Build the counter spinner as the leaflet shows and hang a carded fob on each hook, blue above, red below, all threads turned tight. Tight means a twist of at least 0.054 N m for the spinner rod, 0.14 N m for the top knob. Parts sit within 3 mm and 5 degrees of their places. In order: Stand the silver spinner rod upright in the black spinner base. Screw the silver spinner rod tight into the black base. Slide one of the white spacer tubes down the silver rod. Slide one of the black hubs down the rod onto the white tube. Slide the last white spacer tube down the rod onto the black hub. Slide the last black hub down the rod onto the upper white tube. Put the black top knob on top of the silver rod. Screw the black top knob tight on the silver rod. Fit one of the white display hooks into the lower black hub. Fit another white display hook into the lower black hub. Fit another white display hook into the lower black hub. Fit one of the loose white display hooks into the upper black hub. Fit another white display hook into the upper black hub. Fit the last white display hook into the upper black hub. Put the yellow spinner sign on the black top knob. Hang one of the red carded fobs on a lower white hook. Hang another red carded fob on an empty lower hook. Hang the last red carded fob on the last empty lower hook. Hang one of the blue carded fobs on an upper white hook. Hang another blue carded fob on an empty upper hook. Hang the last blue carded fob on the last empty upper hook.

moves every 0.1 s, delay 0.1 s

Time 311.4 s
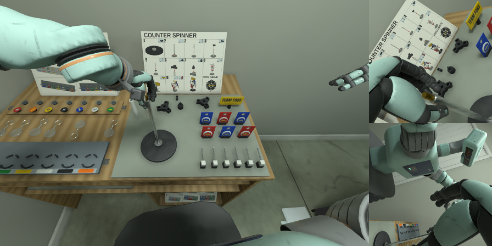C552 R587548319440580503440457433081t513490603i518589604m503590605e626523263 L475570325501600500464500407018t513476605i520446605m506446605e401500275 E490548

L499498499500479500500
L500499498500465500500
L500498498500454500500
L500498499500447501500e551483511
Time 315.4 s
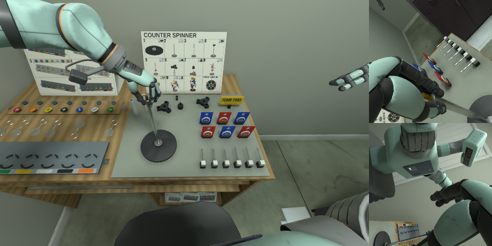C552 R587548319440580503440457433081t513490603i518589604m503590605e626523263 L475570325500600500400500499005t512471605i520453606m506452605e399507279 E490548

hold
L499498499500508500500i499503499
L499498499500521500500
L499499499500534500500
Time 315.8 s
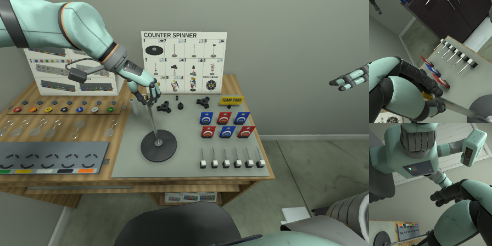C552 R587548319440580503440457433081t513490603i518589604m503590605e626523263 L474570325500600500401500514005t513470605i520452605m506451605e400510281 E490548

L500499499500546500500
L500499499500553500500t500491497i500505498m499505498
L500499498500554500500
L500499498500555500500t500490497i499505498
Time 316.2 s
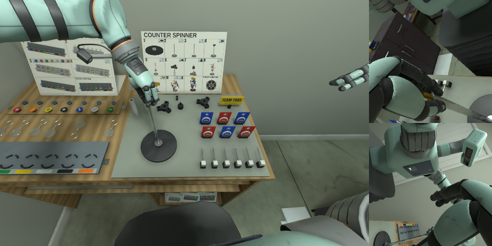C552 R587548318440580503440457433081t513490603i518589604m503590605e626522263 L475570325501600500437501578004t513469605i520453605m505452605e414515291 E490548

L500498498500555501500m500505498
L500498498500554501500
L500498498501555501500i499504499
L500498497501555501500
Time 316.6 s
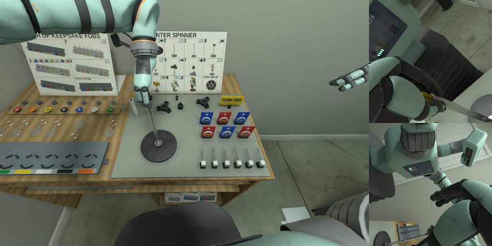C552 R587548318440580503440457433081t513490603i518589604m503590605e626522263 L475570325502600500516500599004t513469605i520453605m505452605e433511294 E490548

L499498497501555501500
L499498498501555501500
L499498498501555501500
L498498498501555501500
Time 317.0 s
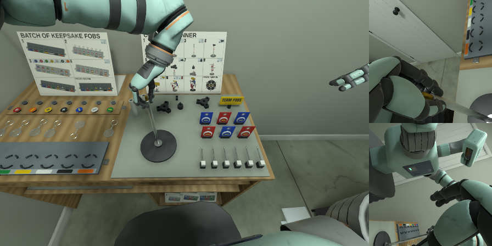C552 R587548318440580503440457433081t513490603i518589604m503590605e625522263 L474570325501600499584500555004t514469605i520453605m505452605e443503290 E490548

L498498498501555501500
L498498498501555500500
L498498498500555500500t498490497
L498498499501555500500
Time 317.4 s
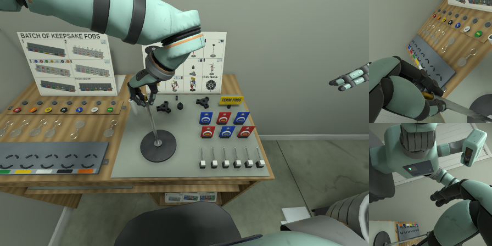C552 R587548318440580503440457433081t513490603i518589604m503590605e625523263 L474570325500600499597500475004t514470605i520453605m505452605e438495285 E490548

L498498499501555500500
L498498499500555500500
L498499499500555499500
L498499499500555499500
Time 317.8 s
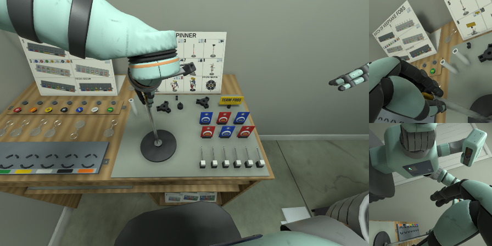C552 R587548319440580503440457433081t513490603i518589604m503590605e625523264 L474570325499600499547500411004t513470605i520454605m505452605e422493280 E490548

L498499499500555499500
L498499499500550499500
L498499499501541499500
L498499499501528499500
